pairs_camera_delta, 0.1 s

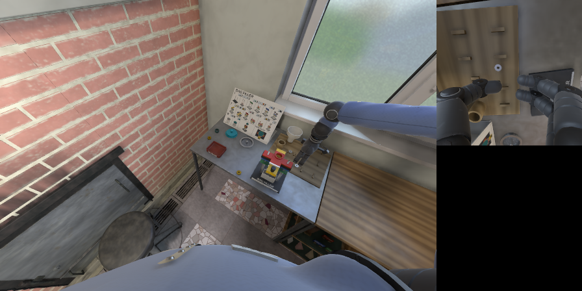R 505 85 921, 1 64 77, -70 56 -45, 26, tips 0 -25 159, 15 23 160, -15 23 160. Base. Head 2 50. Camera 1670, -1 -64 -77

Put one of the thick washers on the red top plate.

position x=+16 y=+16 z=+43 rotation rx=+0.0 ry=+5.1 rz=+6.2 thumb thumb_x=+0 thumb_y=+0 thumb_z=+0 index index_x=+0 index_y=+0 index_z=+0 middle middle_x=+0 middle_y=+0 middle_z=+0
